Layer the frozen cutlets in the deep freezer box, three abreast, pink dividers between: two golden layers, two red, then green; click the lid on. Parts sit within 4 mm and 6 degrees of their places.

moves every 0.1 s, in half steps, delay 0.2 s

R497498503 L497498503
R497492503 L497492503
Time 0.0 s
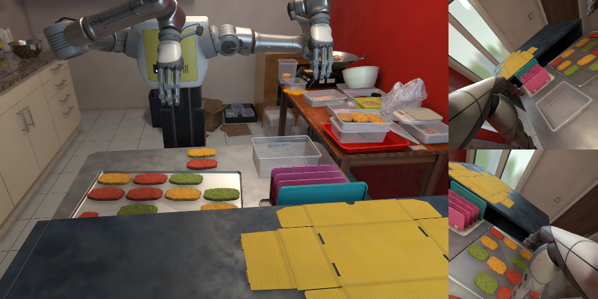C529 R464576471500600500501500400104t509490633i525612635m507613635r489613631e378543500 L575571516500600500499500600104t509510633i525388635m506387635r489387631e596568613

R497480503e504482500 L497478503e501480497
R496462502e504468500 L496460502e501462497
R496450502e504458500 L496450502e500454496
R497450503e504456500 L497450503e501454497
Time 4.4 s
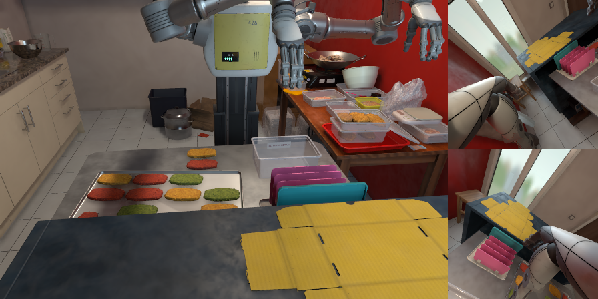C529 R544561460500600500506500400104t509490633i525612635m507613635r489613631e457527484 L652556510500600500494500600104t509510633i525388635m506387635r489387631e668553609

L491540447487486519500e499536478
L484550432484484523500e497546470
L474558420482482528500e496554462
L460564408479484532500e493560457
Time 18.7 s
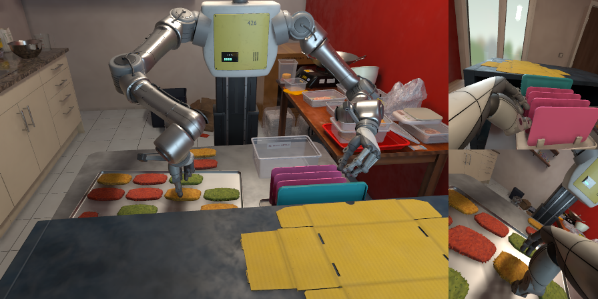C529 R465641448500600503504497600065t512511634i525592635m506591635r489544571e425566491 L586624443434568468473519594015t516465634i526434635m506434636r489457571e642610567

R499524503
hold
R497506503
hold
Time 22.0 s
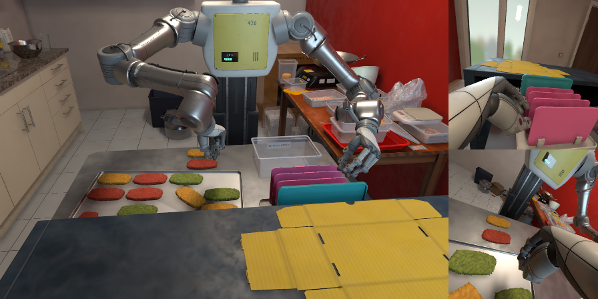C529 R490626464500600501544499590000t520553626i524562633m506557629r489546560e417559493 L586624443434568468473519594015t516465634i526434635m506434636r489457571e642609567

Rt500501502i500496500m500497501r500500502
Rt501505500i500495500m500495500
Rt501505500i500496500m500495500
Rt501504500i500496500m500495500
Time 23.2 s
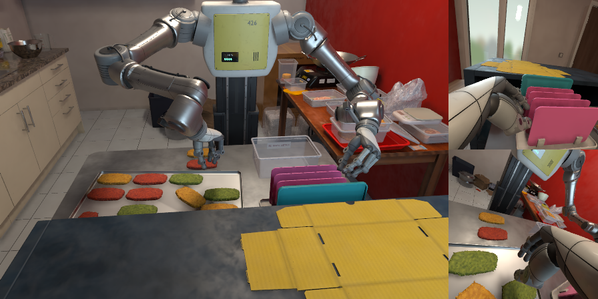C529 R486628459501600502556497583026t515530634i525572635m507572635r489543572e414560494 L586624443434568468473519594015t516465634i526434635m506434636r489457571e642610567

R449530455498520501500t498489499i500510500m500511500e503510501
R467530471498514501500t498489499i500510500m500510500
R483528486497508499500t498489500i500511500m500510500
R492524497i500508500m500508500
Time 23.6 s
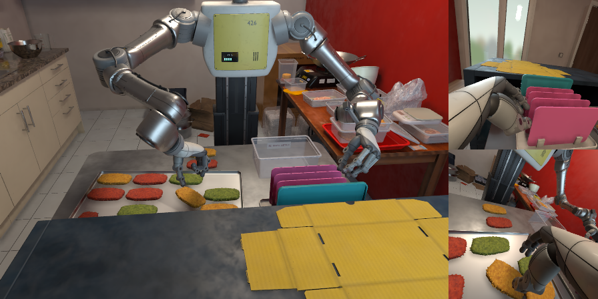C529 R474634448502600502569497572054t513516634i525586635m507586635r489543572e412562496 L586624443434568468473519594015t516465634i526434635m506434636r489457571e642610567

R496514502
R499506503
hold
hold
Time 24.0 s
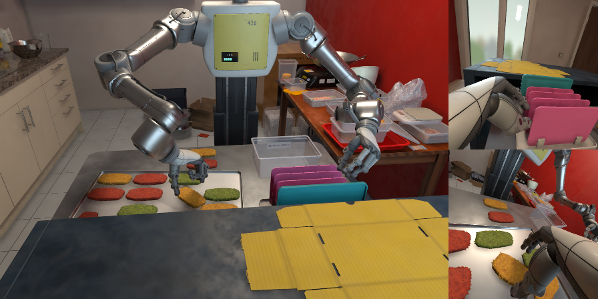C529 R471639446502600502572497570076t511505634i525597635m507597635r489543572e412565496 L586624443434568468473519594015t516465634i526434635m506434636r489457571e642610567

R499500503t500499500i500499500
R498516501t500502500i500496500m500496500
R498532501501500502500t501503500i500495500m500495500
R499538503i500495500m500495500
R501532502t501503500i500495500m500495500
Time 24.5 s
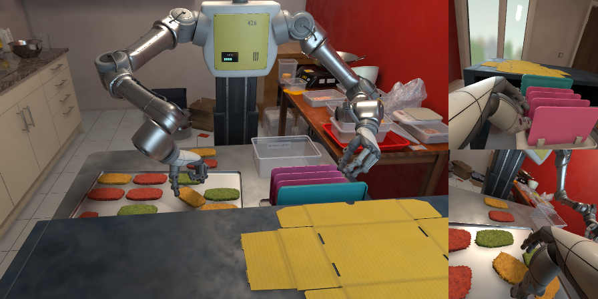C529 R471641446502600501572498570075t511504634i525596635m507597635r489543572e413566496 L586624443434568468473519594015t516465634i526434635m506434636r489457571e642610567

R499524503t501503500i500495500m500495500
R499516503t501504500i500495500m500495500
R499508503t501504500i500495500m500495500
R499502503t501504500i500501500m500495500
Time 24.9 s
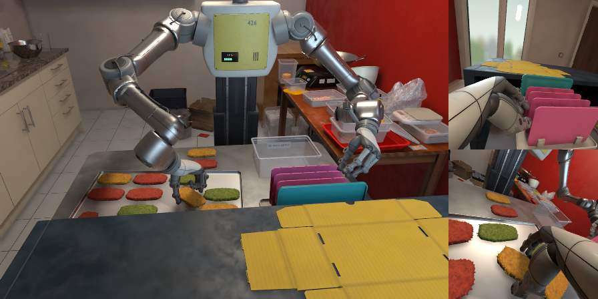C529 R471648445501600502572498570064t512509634i525589635m507590635r489543572e416570496 L586624443434568468473519594015t516465634i526434635m506434636r489457571e642610567

Rt501504500m500495500
Rt501505500m500498500
Rt500503500i500497500
Rt500508500i500494500m500497499r500500497
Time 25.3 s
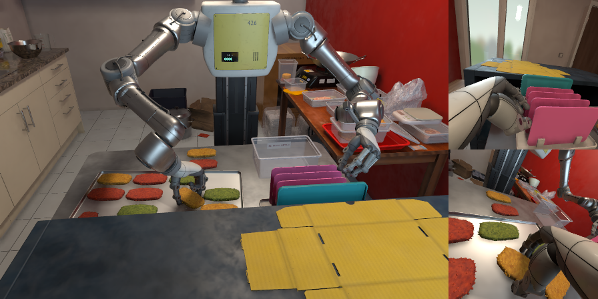C529 R471649445501600501572498570060t512510634i525588635m507584636r489543572e416571496 L586624443434568468473519594015t516465634i526434635m506434636r489457571e642610567

Rt500508500
Rt500509500i500497500m500496499r500500497
Rt501509499m500496499r500500497
R500498504t501509499r500500497
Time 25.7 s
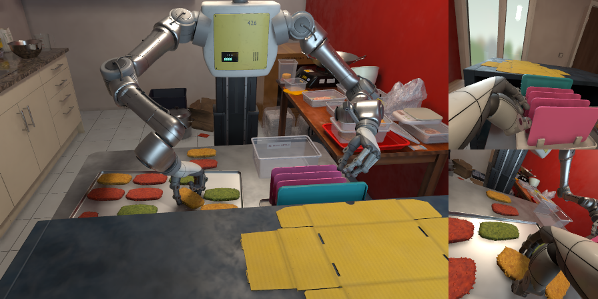C529 R471649445501600501572499570057t512511634i526584635m507584635r489543569e416570496 L586624443434568468473519594015t516465634i526434635m506434636r489457571e642610567

R500494504t501509500i500497500r500500497
R502478504t500509500m500495500r500501497e502486495
R503458505e494474496
R509440509
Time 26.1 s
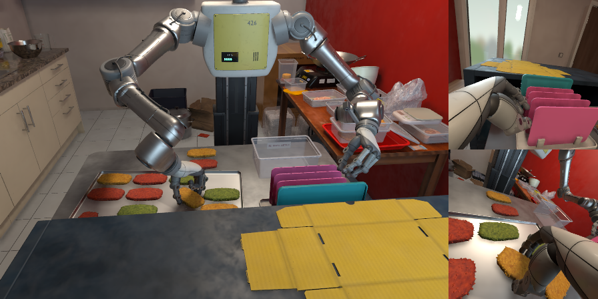C529 R471649446501600502572498570056t512512634i526584636m507584635r489543565e416570496 L586624443434568468473519594015t516465634i526434635m506434636r489457571e642610567

R515434517500504500500t500508499m500494498r500501498
R530436526500508500500
R540446534502510499500
R554456546502514499500e485480505
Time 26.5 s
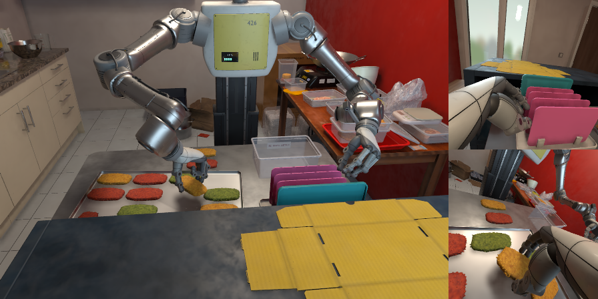C529 R474636448501600501573499568056t512511634i526584636m507583636r489545562e412564496 L586624443434568468473519594015t516465634i526434635m506434636r489457571e642610567

R567464555499518498500e485482505
R577468561499520498500e492486502
R581470566502520499500e501490497
R585474564502520499500e508494494
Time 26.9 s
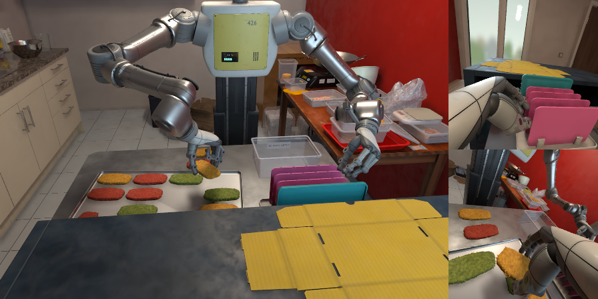C529 R486628457501600501580499560056t512511634i526583636m507583635r489545562e407559497 L586624443434568468473519594015t516465634i526434635m506434636r489457571e642610567

R588480563501522497500e516496491
R590484557499522498500
R594486556499522498500
R597492552499522498500
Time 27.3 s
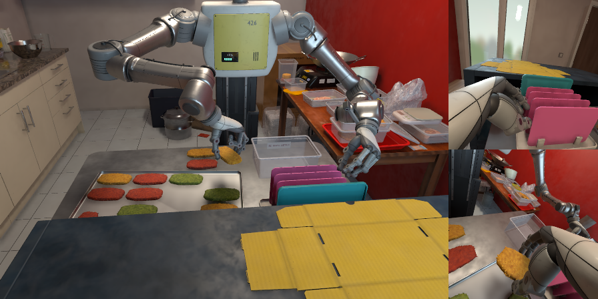C529 R504623470501600501588498547056t512511634i526583636m507583635r489545562e408557497 L586624443434568468473519594015t516465634i526434635m506434636r489457571e642610567

R599496547499520498500
R600500544499520498500
R602502543499522498500e571520476
R601504542499522498500e574524479
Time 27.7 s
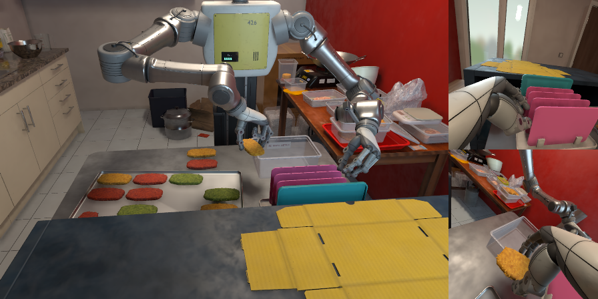C529 R522622478501600501594499535056t512511634i526583636m507583635r489545562e417558492 L586624443434568468473519594015t516465634i526434635m506434636r489457571e642609567

R598502541499520498500e576530483
R587502537499518498500e572534489
R574502532498516496500e564536495
R556502525498512496500e552528498
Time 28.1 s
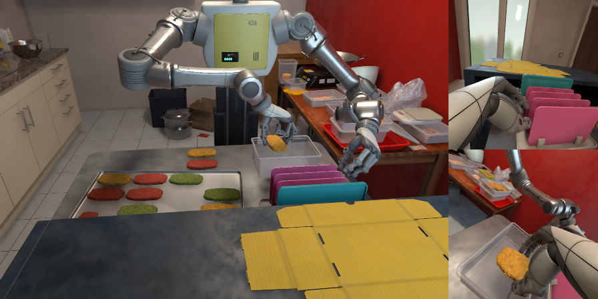C529 R545623488501600501598499519056t512511634i526583636m507583635r489545562e432562488 L586624443434568468473519594015t516465634i526434635m506434636r489457571e642610567

R540502519497510499500
R523500511
R512500508499504498500
hold
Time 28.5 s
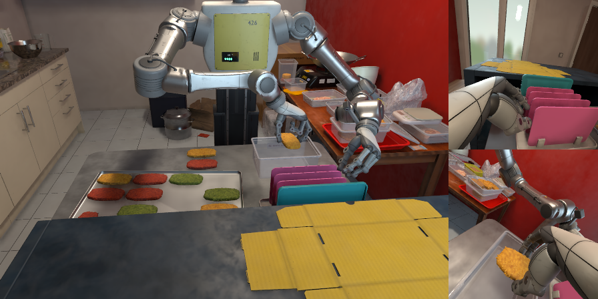C529 R557623492501600500599499511056t512511634i526583636m507583635r489545562e442567487 L586624443434568468473519594015t516465634i526434635m506434636r489457571e642610567

hold
hold
R498516505
R498536505
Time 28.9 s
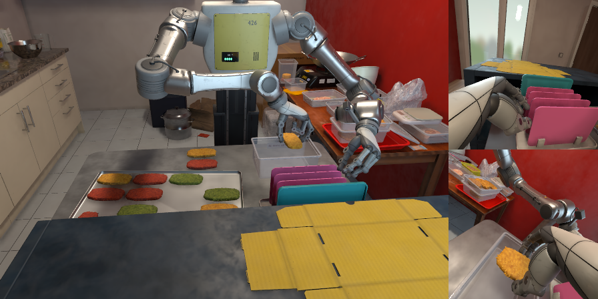C529 R558624493502600500600498510056t512511634i526583636m507583635r489545562e444569487 L586624443434568468473519594015t516465634i526434635m506434636r489457571e642610567

R498556505
R497566503
R497570503
R496564502
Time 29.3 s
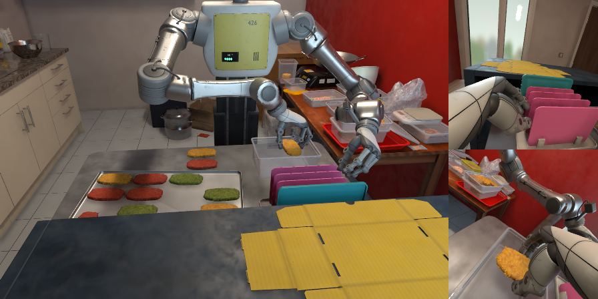C529 R558632493502600501599498510056t512511634i526583636m507583635r489545562e444573489 L587624443434568468473519594015t516465634i526434635m506434636r489457571e642610567

R498552501
R496540502
R499526503
R497520503
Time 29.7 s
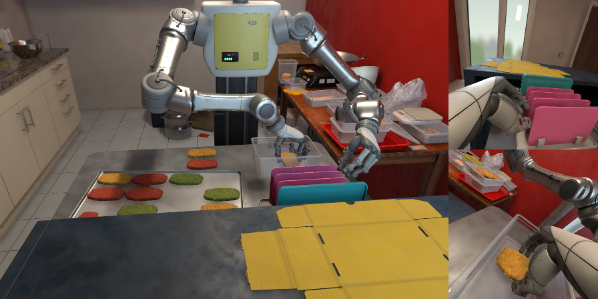C529 R558645493502600501599498510056t512511634i526583636m507583635r489545562e445582492 L586624443434568468473519594015t516465634i526434635m506434636r489457571e642610567

R497510503
hold
hold
R498498501t501507500m500497499r500501500
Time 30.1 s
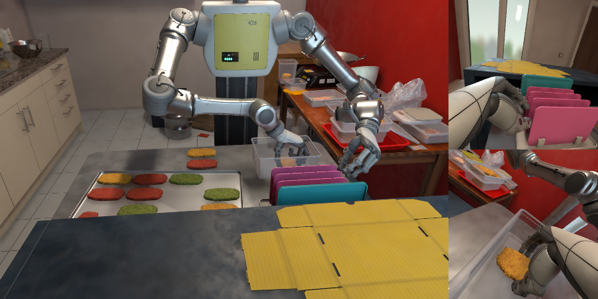C529 R557649493502600500600498510056t512511634i526583636m507583635r489545562e445585493 L586624443434568468473519594015t516465634i526434635m506434636r489457571e642610567

R498496501499498498500t500502500i500499500m500499500r500501500
R498494501500498496500t500499500i500501500m500501500r500499500
R496494502501500493500r500499500
Rt500499500i500501500m500501500
Rt500499500i500502500m500501500
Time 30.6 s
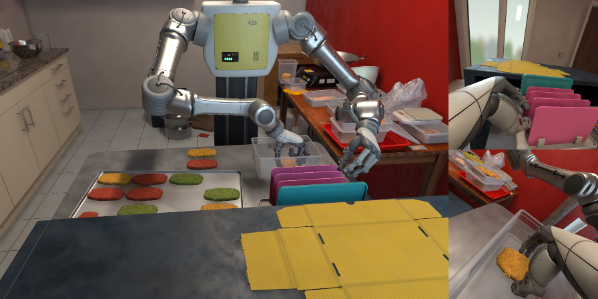C529 R558648493504600501599496511058t512510634i526584636m507585636r489545562e444585493 L587624443434568468473519594015t516465634i526434635m506434636r489457571e642610567

Rt500497500i500504500m500504500r500500501
Ri500507500m500507500r500499505
R496498502499500498500t500503501i500498500m500498500r500499509
R495494503500500487500t501508501i500492500m500492500r500499508
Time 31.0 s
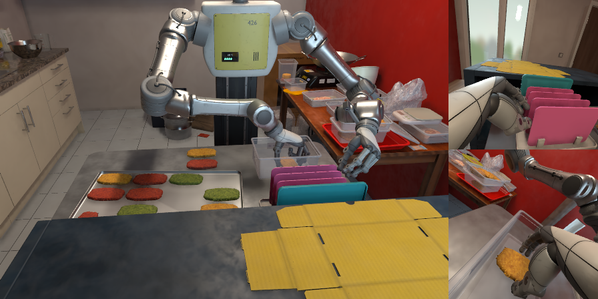C529 R557648493505600501599495510063t512508634i526587636m507587635r489545562e443585494 L586624443434568468473519594015t516465634i526434635m506434636r489457571e642610567

R490490502503500472500t502511500i500488500m500488500
R490488502503500463500t502511500i500495500m500495500
R494490501504500461500t500499500m500499500
R505494502503500472500t500503499i499495499m499496499r500500499
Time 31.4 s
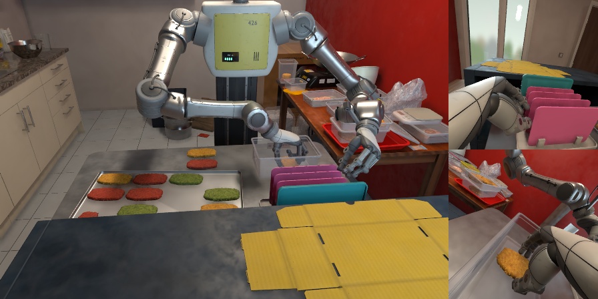C529 R557647493518598502598482510048t513516634i526579636m507580636r489543571e439588496 L587624443434568468473519594015t516465634i526434635m506434636r489457571e642610567

R514498502500500487500t500506499i499494499m499494499r500500497
R520500504500500496500t500508499r500500497
R520502504t500506500r500500497
R514502502t500504500r500500497
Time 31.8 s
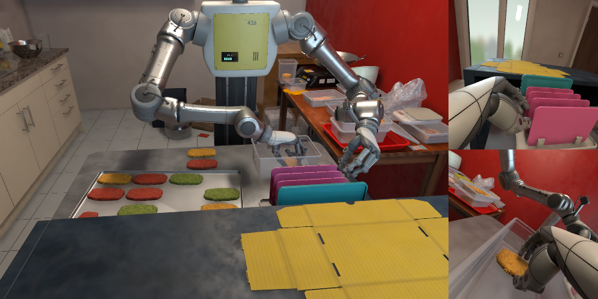C529 R559646493533594503594467510039t514520634i525575635m506576635r489543570e433593500 L586624443434568468473519594015t516465634i526434635m506434636r489457571e642609567

R510500502t500500501i501503501m500503501r500500503
R508498503
R506498504
R503500503i500501500
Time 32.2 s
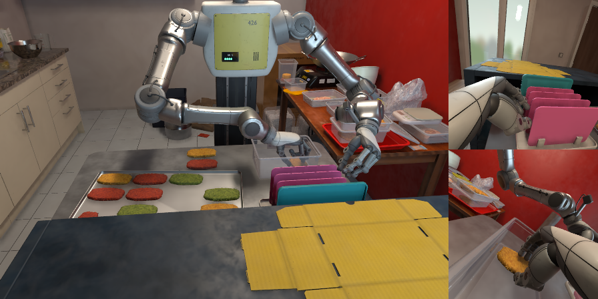C529 R563647493534594503594466510034t514525634i526575636m506575635r489543569e436595500 L586624443434568468473519594015t516465634i526434635m506434636r489457571e642610567

hold
hold
R483484501501500502500
R471466498500500504500t499496500i500503500m500504500
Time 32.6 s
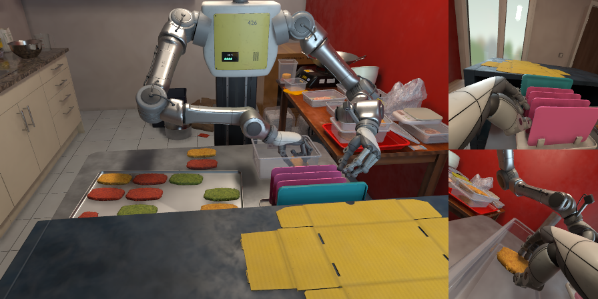C529 R564646493534594503594466510036t514524634i526577636m506577636r489543571e437595500 L586624443434568468473519594015t516465634i526434635m506434636r489457571e642610567

R468450497498500514500t499493500i500507500m500507500
R474444501497500528500t499491500i500510500m500510500
R480440500496500535500t498490500i500511500m500510500
R481442498497502537500t498490500i500510500m500510500
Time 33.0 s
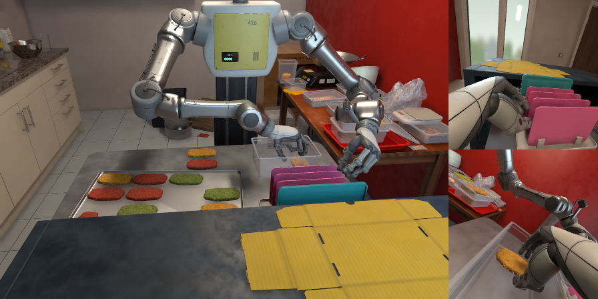C529 R558640493527596502596473510047t513519635i526582636m506582636r489543571e434590498 L586624443434568468473519594015t516465634i526434635m506434636r489457571e642610567

R467450486497512532500t498490499i500510499m500510499
R452460473497522523500
R441474463500532513500m500504500
R438486460500536504500i500501500e451492509
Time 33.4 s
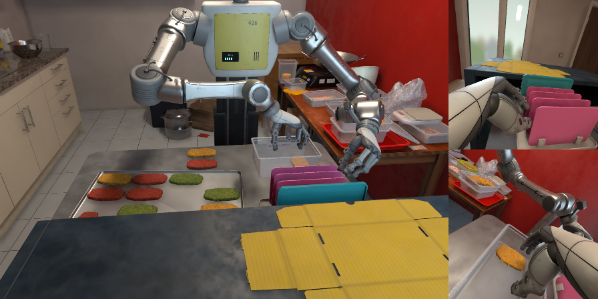C529 R552629490504600500600497504073t511507634i526596635m506596635r489543571e438575490 L587624443434568468473519594015t516465634i526434635m506434636r489457571e642609567

R439494458500538500500e446504516
R440492457499538498500e446510521
R440492457500538500500e451516523
R440492457500538500500e455514523
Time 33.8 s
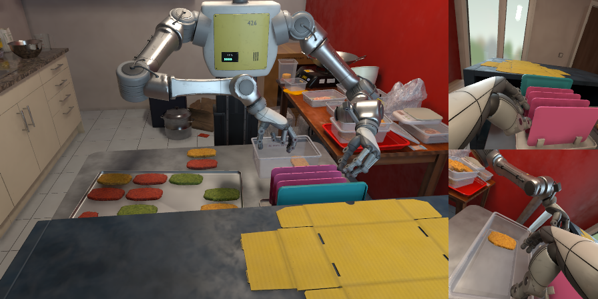C529 R541626483500600499598500482077t511505634i526598635m506598635r489543571e428573492 L586624443434568468473519594015t516465634i526434635m506434636r489457571e642610567

R440494457498538501500e459510521
R440494457498540501500
R440492457498540501500
R440492457500538500500
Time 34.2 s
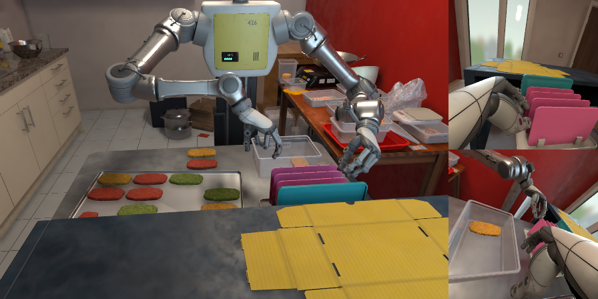C529 R527625472500600499588499452077t511505634i526598635m506598635r489543571e418575497 L586624443434568468473519594015t516465634i526434635m506434636r489457571e642609567

R440494457499538498500
R442498456498538501500
R447500452498538501500
R453504451498538501500
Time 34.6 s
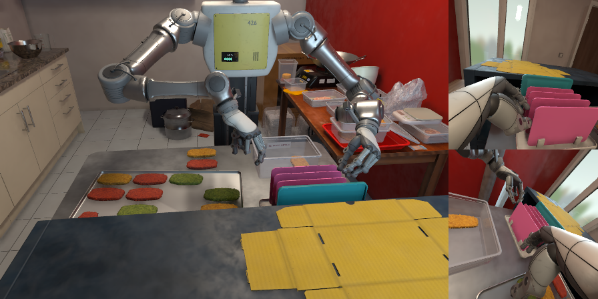C529 R515624462501600499571499429077t511505634i526598635m506598635r489543571e411577501 L586624443434568468473519594015t516465634i526434635m506434636r489457571e642609567

R458508447498538501500
R463512444498538501500
R466518441500540500500e515510495
R470520439497540499500
